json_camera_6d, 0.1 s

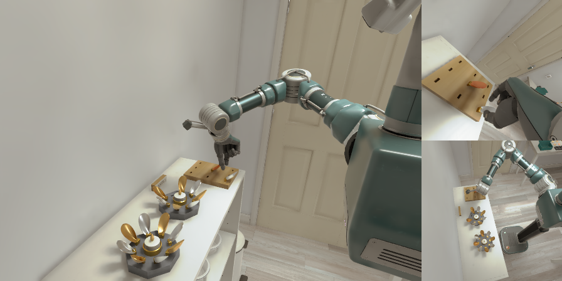R 51 85 914, 9 95 30, 36 -32 88, 11, tips 16 28 124, 16 65 125, 6 44 74, -10 40 66, -21 39 59. Camera 490, 6 -93 -36
{"arm": {"position": [0.051, 0.085, 0.914], "rotation": [-0.928, -0.031, 0.372, 0.362, -0.316, 0.877], "gripper": 0.011, "thumb": [0.016, 0.028, 0.124], "index": [0.016, 0.065, 0.125], "middle": [0.006, 0.044, 0.074], "ring": [-0.010, 0.040, 0.066], "little": [-0.021, 0.039, 0.059]}}

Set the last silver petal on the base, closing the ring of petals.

{"arm": {"position": [0.052, 0.103, 0.919], "rotation": [-0.928, -0.030, 0.371, 0.361, -0.316, 0.878], "gripper": 0.011, "thumb": [0.015, 0.028, 0.124], "index": [0.016, 0.065, 0.125], "middle": [0.006, 0.044, 0.074], "ring": [-0.010, 0.040, 0.066], "little": [-0.021, 0.039, 0.059]}}
